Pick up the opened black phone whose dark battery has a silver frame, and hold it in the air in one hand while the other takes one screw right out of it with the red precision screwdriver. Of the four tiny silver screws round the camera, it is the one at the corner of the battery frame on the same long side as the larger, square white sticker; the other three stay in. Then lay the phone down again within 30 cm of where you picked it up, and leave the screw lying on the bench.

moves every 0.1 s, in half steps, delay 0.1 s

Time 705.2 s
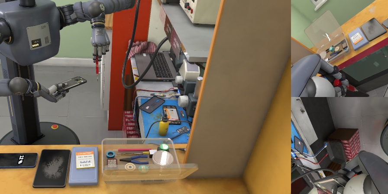C532 R429690556567485573523597499002t515536625i524552625m503553625r488551620l474549609e312675506 L464656568503600494478506597000t516457624i525447626m506451623r489457556l478458551e489617669

R481488477i493491496r501494497l501499499 L546504489506550491500
R480488474 L548510487505542489500
R480488474t502529487i495484493l499501500 L553522484504530484500
R482488475t502528487i496477490m501494498r500495497l497502501 L556536483501518478500
R483488479t502527488i498475489 L561548478499506473500
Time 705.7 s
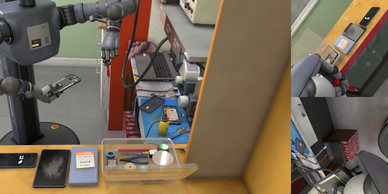C532 R424687550567485573523597499001t515539624i521556626m503554626r488550620l476549608e305668506 L477659565511599497519501598000t516457624i525447626m506451623r489457556l478458551e491624667

R484490482i499473488r500497498 L568558476495496470500e502512490
R489492487i497477489 L570564474495490470500
R492494490 L570566474494488468500
Rt502530487i497479490l500499500 L567566471494488468500
R499498498 L560566466494488466500
